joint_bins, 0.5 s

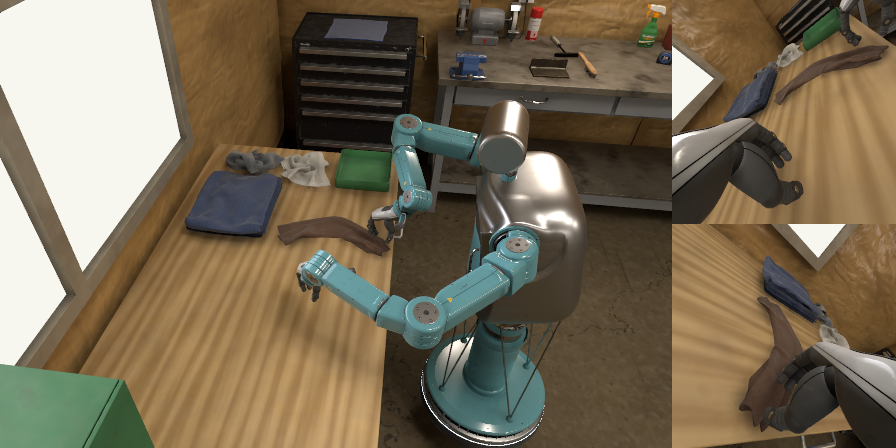R joints 110 14 -103 121 66 -104 138, 444 -57 879, 0 1 -100, 86 -51 0, 37, tips 15 21 124, 21 73 126, 4 73 126. L joints 92 48 -76 79 99 -62 -29, 619 240 902, 0 0 -100, -57 82 0, 31, tips 15 -24 124, 21 -70 125, 4 -70 125. Torso joints 209. Base. Camera 405 1211 1979, 11 -76 -64, -99 -15 1

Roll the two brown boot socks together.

124 125 115 125 120 136 134 99 128 128 128 128 128 128 128 128 128 128 128 128 128 128 128 128 83 128 128 128 128 128 128 128 128 128 129 128 128 128
